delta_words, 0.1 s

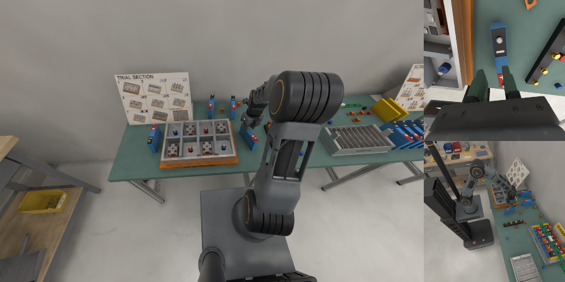R 198 580 486, 0 100 1, 91 0 42, 30. Base. Head -5 56. Camera 718, 0 83 56, 100 0 0

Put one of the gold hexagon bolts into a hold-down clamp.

R right 56 away 14 ccw 15 tipright 1 E500499
